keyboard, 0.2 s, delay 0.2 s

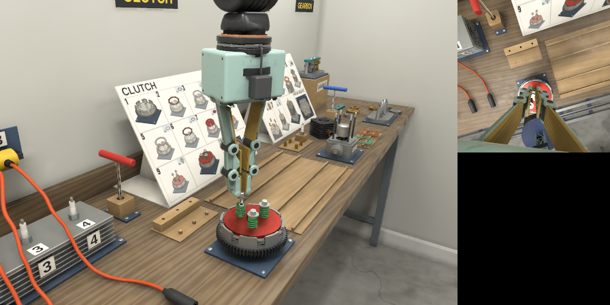R 26 298 616, 0 100 0, 85 0 53, 8. Camera 1250, 1 36 93, 100 -2 0

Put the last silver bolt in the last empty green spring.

> f2 x8
